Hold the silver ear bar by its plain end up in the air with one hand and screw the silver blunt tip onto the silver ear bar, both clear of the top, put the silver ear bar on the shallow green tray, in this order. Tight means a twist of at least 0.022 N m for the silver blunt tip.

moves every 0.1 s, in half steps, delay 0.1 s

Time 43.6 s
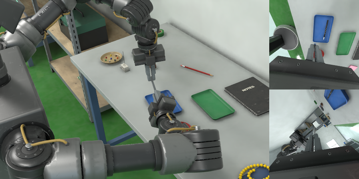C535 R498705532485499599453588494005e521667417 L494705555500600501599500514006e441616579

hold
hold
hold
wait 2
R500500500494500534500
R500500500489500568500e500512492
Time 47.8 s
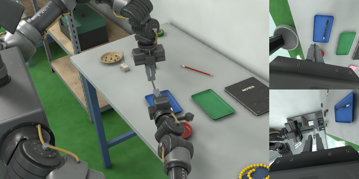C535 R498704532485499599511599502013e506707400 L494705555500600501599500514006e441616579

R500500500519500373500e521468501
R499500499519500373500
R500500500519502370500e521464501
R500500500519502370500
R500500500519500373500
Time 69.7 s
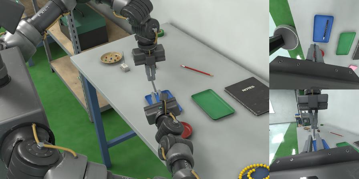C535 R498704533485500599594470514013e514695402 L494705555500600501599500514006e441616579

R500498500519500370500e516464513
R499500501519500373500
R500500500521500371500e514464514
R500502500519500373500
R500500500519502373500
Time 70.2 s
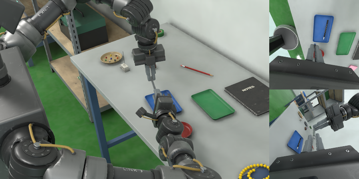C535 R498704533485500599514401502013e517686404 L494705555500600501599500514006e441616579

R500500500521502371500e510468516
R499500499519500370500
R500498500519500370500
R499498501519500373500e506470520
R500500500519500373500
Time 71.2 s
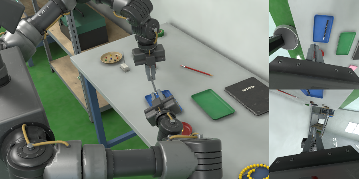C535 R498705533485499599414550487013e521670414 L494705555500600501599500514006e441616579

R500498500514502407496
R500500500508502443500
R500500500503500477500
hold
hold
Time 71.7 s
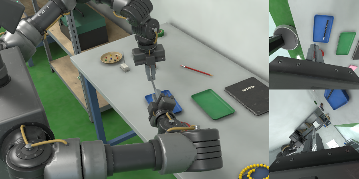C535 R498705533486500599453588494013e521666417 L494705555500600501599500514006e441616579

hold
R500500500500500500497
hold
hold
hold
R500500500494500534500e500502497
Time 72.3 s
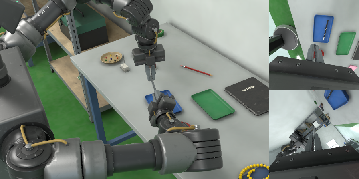C535 R498705533485500599453588493005e521666417 L494705555500600501599500515006e441616579

R500498500490500569500
R499500499485500600500
R499500499482500617500e499528479
R499500499482500626500
R500500500481500630500
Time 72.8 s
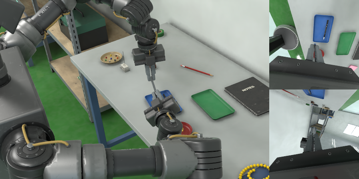C535 R498704533485500599407534486005e521670414 L494705555500600501599500514006e441616579

R500500500481500627500e496532479
R500500500481500630500
R499500499481500627500e494528483
R499500499481498630500
R499500499481498630500
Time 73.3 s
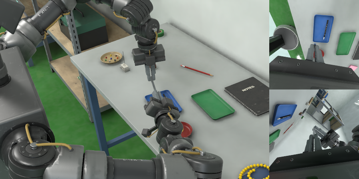C535 R498705533486499599429430489005e520678409 L494705555500600501599500514006e441616579

R500500500481500630500e491532483
R500500500479500629500
R500498500481500627500
R499498499481498630500e489532486
R499500499481500627500
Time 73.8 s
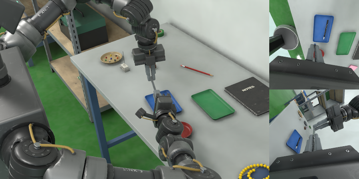C535 R498705533486499599531405504005e517686404 L494705555500600500599500514006e441616579

R500500500481500627500
R500500500481500627500e486530492
R500500500481498630500
R500498500481498630500
R499500499481500627500e483532494
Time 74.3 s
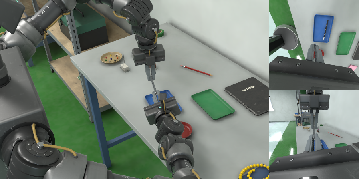C535 R498705533485500599598487515005e514694402 L494705555500600500599500514006e441616579

R499498499481500627500
R500500500481500630500e483530497
R500500500482500629500
R500500500482500629500
R500500500482500626500e480528500
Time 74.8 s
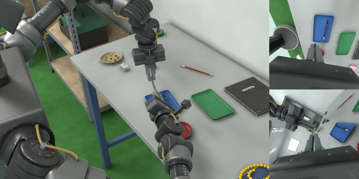C535 R498705533486500599555583508005e509702401 L494705555500600500599500515006e441616579

R500498500483500613500
R500500500486500593510
R500500500492500557508
hold
hold
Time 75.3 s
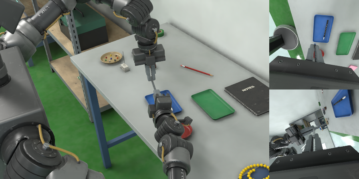C535 R498705533486499599481598498014e505708401 L494705555500600501599500514006e441616579

hold
hold
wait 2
R499500499506500466500
R499500499510500431500
R500498500514500398500e521470499
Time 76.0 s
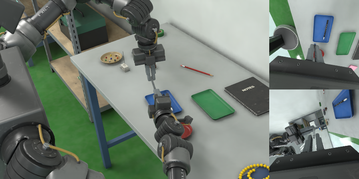C535 R498705533486499599495600500013e505708401 L494705555500600501599500514006e441616579

R500498500518500383500
R500500500519500373500e524464501
R500502500519500373500
R501498499519500373500
R500500500519500373500e518468504
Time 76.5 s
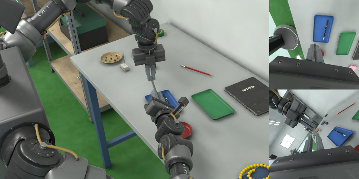C535 R498704533485499599582555513013e510701401 L494705555500600501599500514006e441616579

R500500500519502370500
R500500500519502370500e518464507
R499500499519500370500
R500498500521500371500
R500500500519500370500e516466510
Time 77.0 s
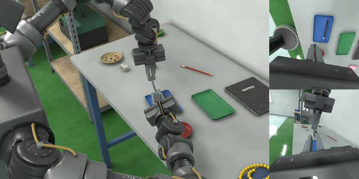C535 R498705533485500599585449512013e515693402 L494705555500600501599500514006e441616579

R500500500519502373500
R500498500519502370500e514462514
R497500500519500373500
R500498500519500370500
R500502500519500373500e510470516
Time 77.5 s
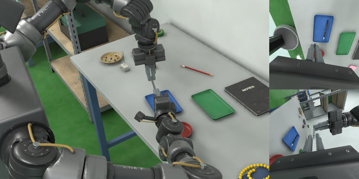C535 R498704533485499599493400498013e518684405 L494705555500600501599500514006e441616579

R500500500519500370500
R500500500519500370500e510462521
R497498500519500370500
R499500499521500371500
R500500500521500371500e504470524
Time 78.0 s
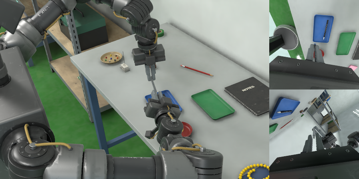C535 R498704533485500599408463486013e520676409 L494705555500600501599500514006e441616579

R500500500521500371500
R499500501521502371500
R499500501518502374500e501470524
R500500500517500387500
R500498500514500409487
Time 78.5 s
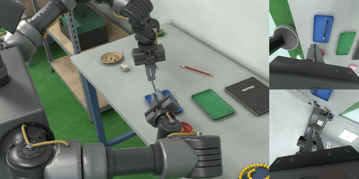C535 R498704533486500599427567490013e521669415 L495705555500600501599500514006e441616579

R499502499510500445500e500486511
R500500500503500477500
hold
hold
hold
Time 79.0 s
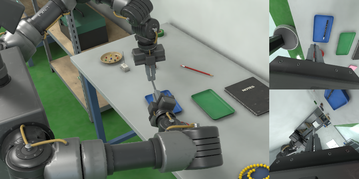C535 R498705533485500599453588493005e521665418 L495705555500600501599500515006e441616579

R500500500496500535500
R500500500490500569500
R500500500485500600500e500524480
R500498500483500616500
R500500500481500627500
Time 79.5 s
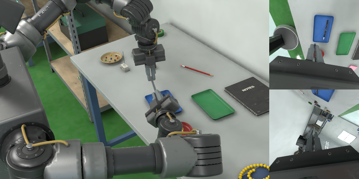C535 R498705533485500599417554488005e521668415 L494705555500600501599500515006e441616579

R500500500481500627500e497530477
R500500500481500630500
R499500499481500627500
R499500499481500630500e494530480
R499500499479500629500
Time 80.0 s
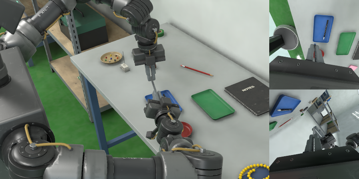C535 R498704533486499599416448487005e520677409 L494705555500600501599500514006e441616579

R499500501481498627500
R500500500481498627500e490532484
R500500500481500630500 L500500500500500500500
R499498499479500629500
R497500500479500629500e489530489
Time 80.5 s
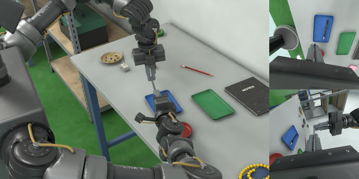C535 R498705533486499599510400501005e518684405 L494705555500600500599500514006e441616579

R500498500482498629500
R500500500482498629500
R500500500481500630500e487530490
R500498500479500629500
R500498500481500627500
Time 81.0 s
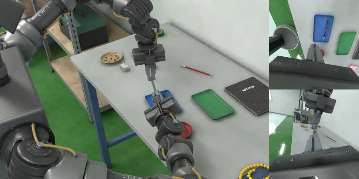C535 R498705533486500599593466513005e514693402 L494705555500600500599500514006e441616579

R500498500482498626500e483532494
R499498501482500629500
R500498500481500630500e483530497
R500498500482500629500
R500498500482500629500
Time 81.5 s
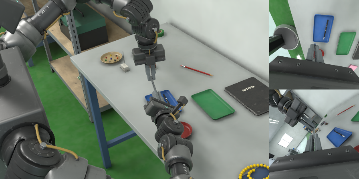C535 R498705533486500599572569510005e510701401 L495705555500600500599500514006e441616579

R500500500481500627500e480530500
R500500500483500613500
R500500500488500592510
R500500500493500555508
R500498500497500523500
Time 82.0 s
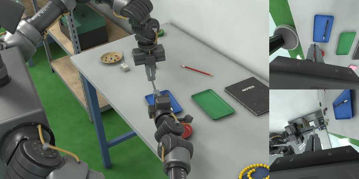C535 R498705533486500599485599498005e505708401 L494705555500600500599500514006e441616579

hold
hold
hold
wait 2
R500500500506500466500e510486499
R500500500510500431500
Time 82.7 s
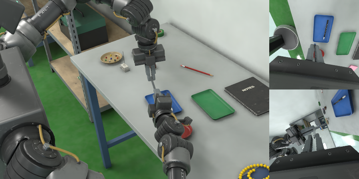C535 R498704533486499599482598498013e505709401 L494705555500600501599500514006e441616579

R500500500514500398500
R500500500518500383500e520470500
R500500500519500373500
R500500500519500373500
R500500500519500370500e520468503
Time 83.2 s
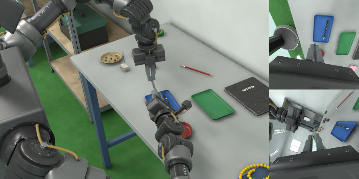C535 R498704533485500599568572510013e509702401 L494705555500600501599500514006e441616579

R500500500521500371500
R500500500519502373500e520464506
R499500499519502373500
R500498500519500370500
R499502499519500370500e516466510
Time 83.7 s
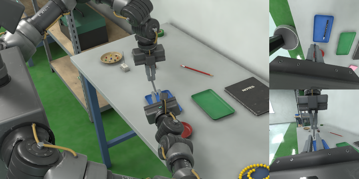C535 R498704533486499599595470514013e514694402 L494705555500600501599500514006e441616579

R500500500519500370500
R500500500519500373500
R499500501521500371500e513468513
R499500499521500371500
R500500500519502370500
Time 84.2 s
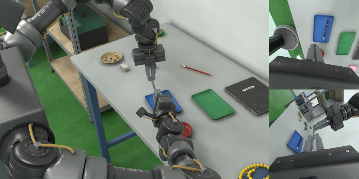C535 R498705533485499599514401502013e517686405 L494705555500600501599500514006e441616579

R500498500519502370500e510466516
R499500501521500371500
R500498500521500371500e509464523
R499500499519500373500
R500498500519502370500
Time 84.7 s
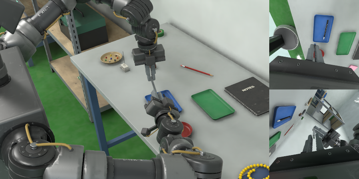C535 R498704533485499599418444487013e520678409 L494705555500600501599500514006e441616579

R497500500519500373500e504470524
R500500500519500370500
R500500500519500370500
R500500500519500373500e500488511
R500500500518500385500
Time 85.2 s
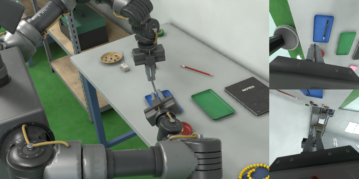C535 R498704533485500599415550487013e521670414 L494705555500600501599500514006e441616579

R500500500514500409487
R500500500510500445500
hold
hold
hold
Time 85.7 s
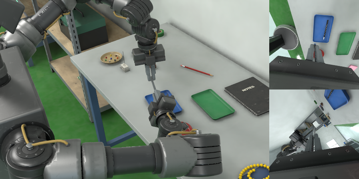C535 R498705533485499599453588494005e521669416 L494705555500600500599500514006e441616579

hold
R500500500493500533500
R500500500489500568500e500512489
R500500500485500600500
R499500499482500617500
R499498499481500627500e497530477
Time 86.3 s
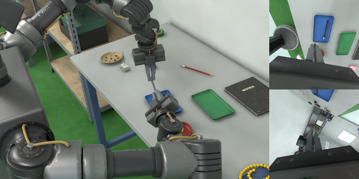C535 R498705533485499599417554488005e521671414 L494705555500600500599500514006e441616579

R499500499481500630500
R500500500481500630500
R500500500481500627500e493530482
R500500500479500629500
R499500499479500629500
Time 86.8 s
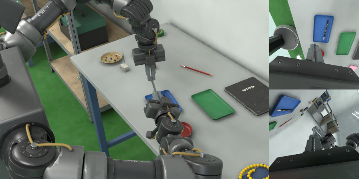C535 R498704533486499599415448487005e519679408 L494705555500600501599500514006e441616579

R499500499481500630500e490534484
R500500500481500627500
R500498500482500629500
R500498500481500627500e487532487
R500500500481500630500
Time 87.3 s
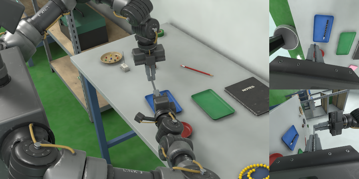C535 R498705533486499599510400501005e517687404 L494705555500600500599500514006e441616579

R500500500482498629500e489526492
R500500500482498629500
R500498500479500629500
R500498500479500629500
R499498499482500629500e483532494
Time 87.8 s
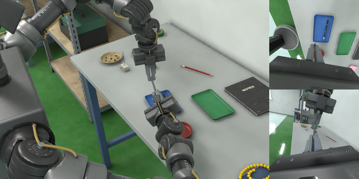C535 R498705533486500599593465513005e513695402 L495705555500600500599500514006e441616579

R500500500482500629500
R500500500481500630500
R500500500479498629500
R499500501482500629500e480530500
R500500500481500630500
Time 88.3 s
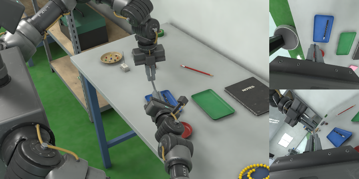C535 R498704533485500599572569511005e509703401 L494705555500600500599500514006e441616579

R500500500481500627500
R500498500483500613500
R499500501488500592510
R499500501493500555508
R500500500497500523500
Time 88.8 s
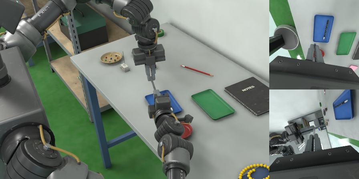C535 R498705533486499599486599498005e503711401 L494705555500600500599500514006e441616579

hold
hold
hold
R500498492500500500512e507492490 L497498511
R503498480e507492479 L499500524
R506500466 L507506538500498497500
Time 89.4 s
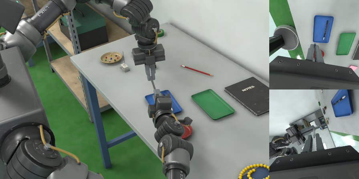C535 R498704532486499599481598498013e503711401 L494705557500600501599500514006e441616579

R506500455 L524516544501494496500
R507500448 L554532537503490492500
R507498450 L585546525504488487500
R507500459 L603556518504486484500
R506500472 L608556517506484483500
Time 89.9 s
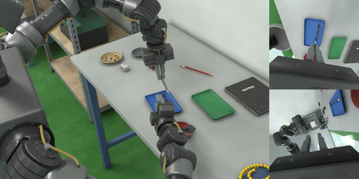C535 R499704521486499599481598498025e503710390 L506712565506600502598494521006e444621579

R501500484 L606556518506484483500
R499500496 L608556520504484482500
L606556518504484482500
L602556517506484483500
L581556513506488486500
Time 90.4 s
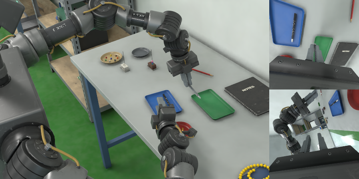C535 R500705518486499599481598498025e503710387 L532727569518598507592480534006e459637566

L557554508506492489500
L530546504
L513534501
L504518501
hold
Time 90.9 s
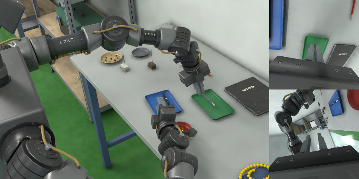C535 R500705518486499599481598498025e503710387 L543738571524597511589474538006e466653553

hold
hold
hold
L500508500
L500516500
L500526500
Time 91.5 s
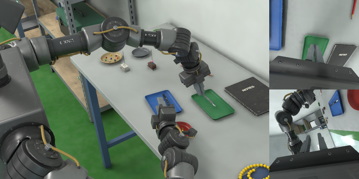C535 R500705518486499599481598498025e503710387 L543738571524597511589474538006e466654552

L501526501
L500524500
L500516500
hold
L499504499500500500510
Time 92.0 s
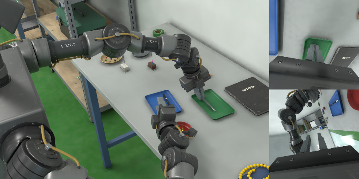C535 R500705518486499599481598498025e503710387 L543744571524597511589474538006e467659550

L499500499500500500507
hold
hold
hold
hold
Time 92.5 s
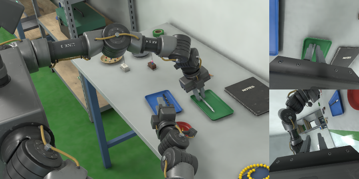C535 R500704518486499599481598498025e503710387 L543744571524597511589474538013e467659551

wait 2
L500494500
L496482499
L490460496
L483440494500498500527e485446541
L473424490
